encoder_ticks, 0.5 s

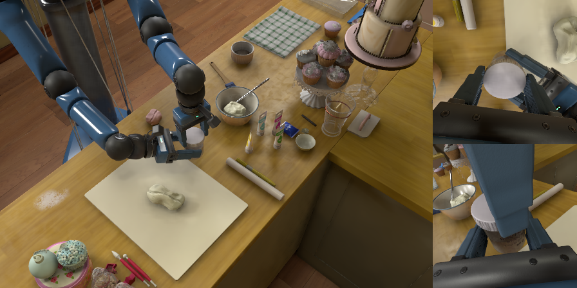R joints -13 51 44 69 -67 104, 741 129 1011, 22 93 -29, 97 -23 0, 57. L joints -8 72 39 0 -110 -168, 743 128 1056, 1 1 -100, 8 -100 0, 64. Torso joints 616. Camera 1437 -197 1995, -53 31 -79, 49 87 1
1905,2634,2549,2832,1285,3231,57,1961,2866,2488,2043,795,138,64,616

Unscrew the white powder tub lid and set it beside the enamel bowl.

1904,2633,2550,2832,1285,3232,48,1961,2863,2496,2043,792,527,54,617
